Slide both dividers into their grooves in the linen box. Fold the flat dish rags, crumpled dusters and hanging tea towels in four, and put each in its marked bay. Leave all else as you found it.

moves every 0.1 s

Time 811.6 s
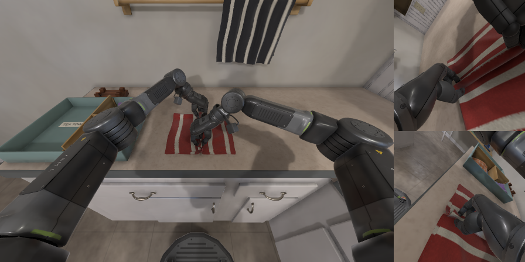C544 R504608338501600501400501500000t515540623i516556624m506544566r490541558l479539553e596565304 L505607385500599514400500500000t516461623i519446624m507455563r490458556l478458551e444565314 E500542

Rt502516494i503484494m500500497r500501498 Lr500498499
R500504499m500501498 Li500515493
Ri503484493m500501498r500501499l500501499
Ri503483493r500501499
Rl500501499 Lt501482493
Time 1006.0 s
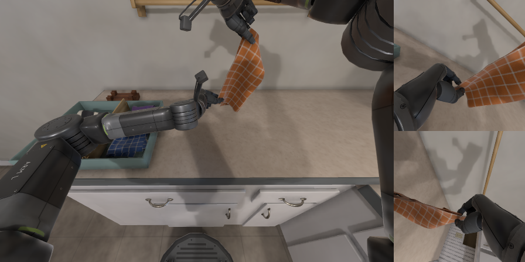C544 R542523370576565494508500600000t513541623i519553625m507545562r490543556l478542551e557503294 L524571366585535540543500410000t516460623i517445623m507455563r490457556l478458551e419566309 E500542

hold
hold
hold
hold
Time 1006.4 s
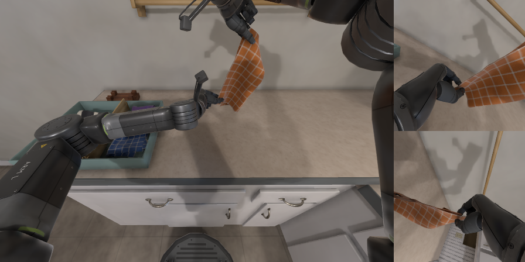C544 R542523370576565494508500600000t513541623i519553625m507545562r490543556l478542551e557503294 L524571366585535540543500410000t516460623i517445623m507455563r490457556l478458551e419566309 E500542

hold
hold
hold
hold
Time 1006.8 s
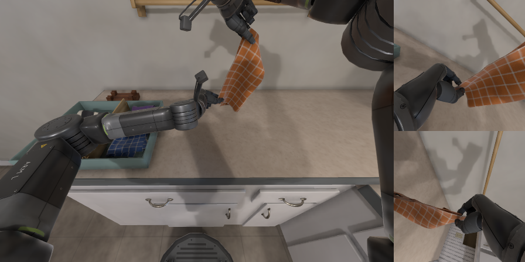C544 R542523370576565494508500600000t513541623i519553625m507545562r490543556l478542551e557503294 L524571366585535540543500410000t516460623i517445623m507455563r490457556l478458551e419566309 E500542

hold
hold
hold
hold
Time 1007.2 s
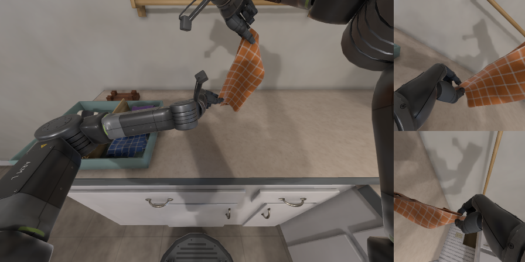C544 R542523370576565494508500600000t513541623i519553625m507545562r490543556l478542551e557503294 L524571366585535540543500410000t516460623i517445623m507455563r490457556l478458551e419566309 E500542

hold
hold
hold
hold
hold
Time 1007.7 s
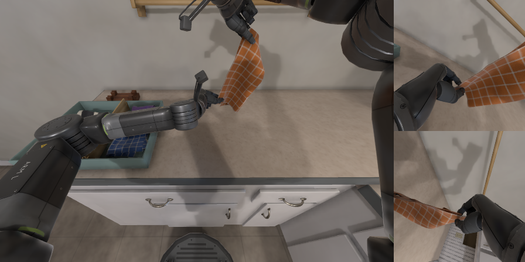C544 R542523370576565494508500600000t513541623i519553625m507545562r490543556l478542551e557503294 L524571366585535540543500410000t516460623i517445623m507455563r490457556l478458551e419566309 E500542

hold
hold
hold
hold
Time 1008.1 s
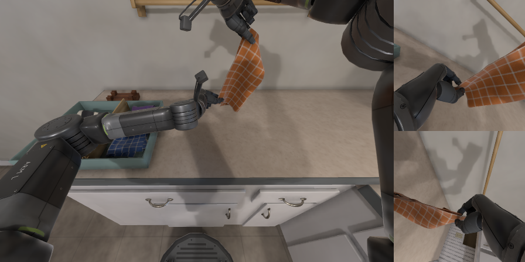C544 R542523370576565494508500600000t513541623i519553625m507545562r490543556l478542551e557503294 L524571366585535540543500410000t516460623i517445623m507455563r490457556l478458551e419566309 E500542

hold
hold
hold
hold
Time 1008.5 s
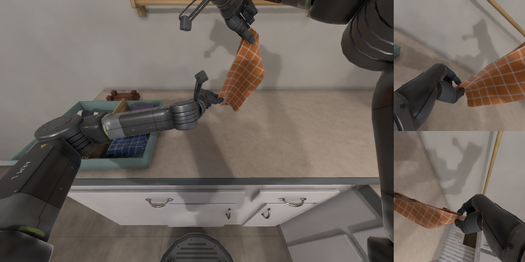C544 R542523370576565494508500600000t513541623i519553625m507545562r490543556l478542551e557503294 L524571366585535540543500410000t516460623i517445623m507455563r490457556l478458551e419566309 E500542

hold
hold
hold
hold
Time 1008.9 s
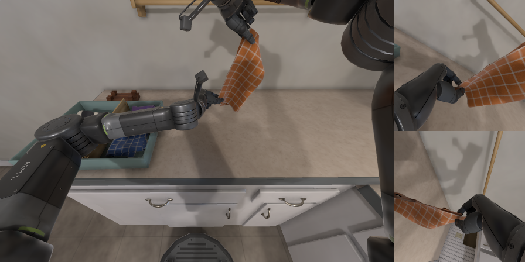C544 R542523370576565494508500600000t513541623i519553625m507545562r490543556l478542551e557503294 L524571366585535540543500410000t516460623i517445623m507455563r490457556l478458551e419566309 E500542

hold
hold
hold
hold
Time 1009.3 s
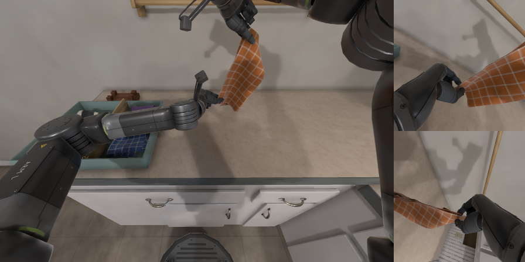C544 R542523370576565494508500600000t513541623i519553625m507545562r490543556l478542551e557503294 L524571366585535540543500410000t516460623i517445623m507455563r490457556l478458551e419566309 E500542

hold
hold
hold
hold
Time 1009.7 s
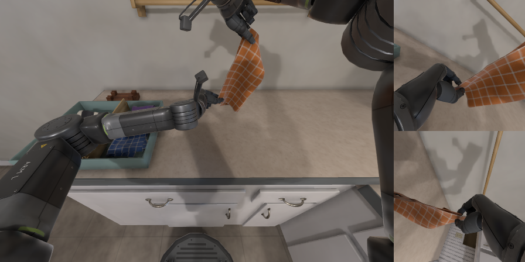C544 R542523370576565494508500600000t513541623i519553625m507545562r490543556l478542551e557503294 L524571366585535540543500410000t516460623i517445623m507455563r490457556l478458551e419566309 E500542

hold
hold
hold
hold
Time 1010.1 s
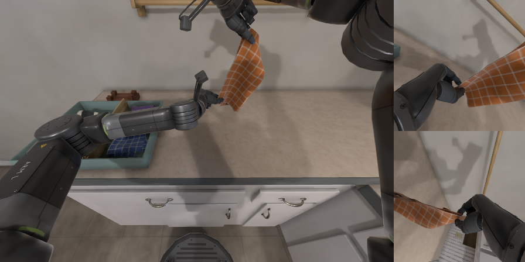C544 R542523370576565494508500600000t513541623i519553625m507545562r490543556l478542551e557503294 L524571366585535540543500410000t516460623i517445623m507455563r490457556l478458551e419566309 E500542

hold
hold
hold
hold
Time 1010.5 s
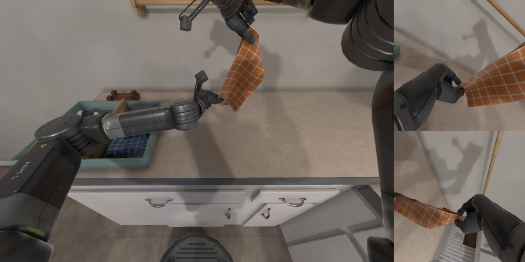C544 R542523370576565494508500600000t513541623i519553625m507545562r490543556l478542551e557503294 L524571366585535540543500410000t516460623i517445623m507455563r490457556l478458551e419566309 E500542

hold
hold
hold
Li501511496
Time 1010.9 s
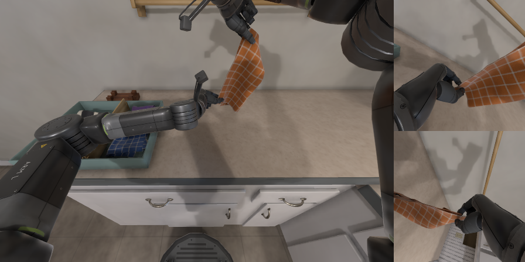C544 R542523370576565494508500600000t513541623i519553625m507545562r490543556l478542551e557503294 L524571366585535540543500410000t516460623i517445623m507455563r490457556l478458551e419566309 E500542

hold
hold
Lt501488496
Li502511496
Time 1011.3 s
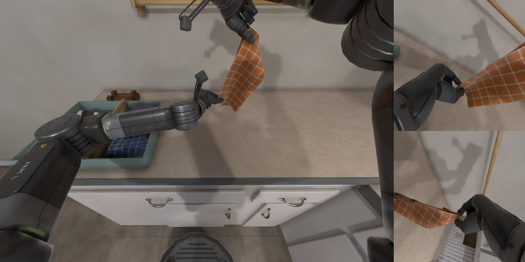C544 R542523370576565494508500600000t513541623i519553625m507545562r490543556l478542551e557503294 L524571366585535540543500410000t516460623i516446624m507455563r490457556l478458551e419566309 E500542

hold
hold
Lt501487495i502512495
hold
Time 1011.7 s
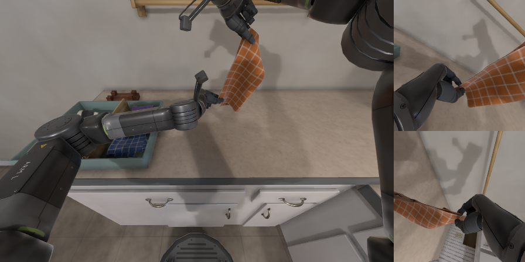C544 R542523370576565494508500600000t513541623i519553625m507545562r490543556l478542551e557503294 L524571366585535540543500410000t516460623i517446624m507455563r490457556l478458551e419566309 E500542

hold
hold
hold
hold
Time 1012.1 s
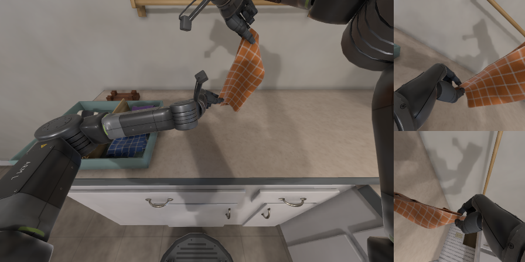C544 R542523370576565494508500600000t513541623i519553625m507545562r490543556l478542551e557503294 L524571366585535540543500410000t516460623i516446624m507455563r490457556l478458551e419566309 E500542

hold
hold
hold
hold
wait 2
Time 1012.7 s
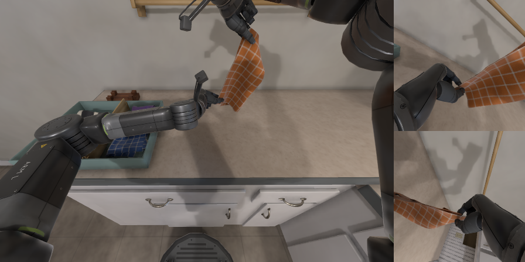C544 R542523370576565494508500600000t513541623i519553625m507545562r490543556l478542551e557503294 L524571366585535540543500410000t516460623i516446624m507455563r490457556l478458551e419566309 E500542

hold
hold
hold
hold
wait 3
